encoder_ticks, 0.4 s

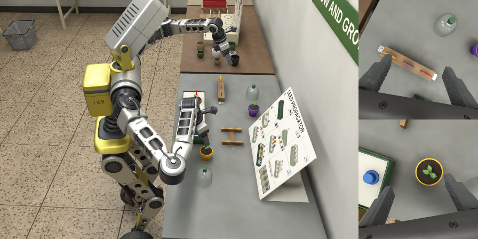R joints 65 62 -67 138 -110 89 52, 349 -186 122, 26 10 -96, 36 -93 0, 79. L joints 91 49 -76 88 75 -89 -137, 566 280 224, 37 4 -93, 10 -100 0, 80. Torso joints 423. Base. Camera 151 -1131 1065, 8 75 -66, 99 -12 -2
2791,2750,1287,3623,798,3060,2639,79,3083,2605,1181,3050,2900,1041,489,80,423,0,0,2048

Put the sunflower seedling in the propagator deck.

2759,2797,1282,3609,782,3021,2606,79,3083,2605,1181,3050,2899,1040,490,80,423,0,0,2048
